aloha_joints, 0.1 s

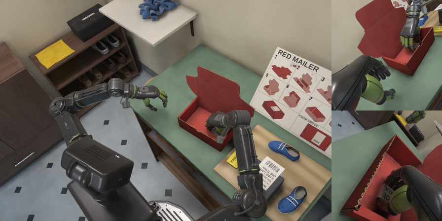R joints 78 16 -64 71 95 -77 -48, 531 21 20, 9 2 -100, -12 99 1, 35, tips 15 23 124, 21 73 125, 4 73 125, -13 73 122, -27 71 109. L joints 67 86 -49 128 92 -55 21, 416 257 117, 16 -24 -96, -88 41 -25, 32, tips 15 -23 125, 21 -70 125, 4 -70 125, -12 -71 121, -27 -73 109. Torso joints 238. Base. Camera 82 -394 1025, 30 54 -79, 74 -66 -17
[1.178, 1.499, -0.850, 2.229, 1.604, -0.952, 0.367, 0.33, 0.015, -0.023, 0.125, 0.021, -0.070, 0.125, 0.004, -0.070, 0.125, -0.012, -0.071, 0.121, -0.027, -0.073, 0.109, 1.354, 0.283, -1.122, 1.247, 1.665, -1.344, -0.843, 0.37, 0.015, 0.023, 0.124, 0.021, 0.073, 0.125, 0.004, 0.073, 0.125, -0.013, 0.073, 0.122, -0.027, 0.071, 0.109, 0.238, 0.000, 0.000, 0.000]

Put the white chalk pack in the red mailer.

[1.178, 1.499, -0.850, 2.230, 1.604, -0.952, 0.367, 0.33, 0.015, -0.023, 0.125, 0.021, -0.070, 0.125, 0.004, -0.070, 0.125, -0.012, -0.071, 0.121, -0.027, -0.073, 0.109, 1.354, 0.283, -1.122, 1.248, 1.665, -1.344, -0.843, 0.21, 0.014, 0.031, 0.123, 0.021, 0.068, 0.125, 0.004, 0.071, 0.125, -0.012, 0.072, 0.122, -0.027, 0.071, 0.109, 0.238, 0.000, 0.000, 0.000]
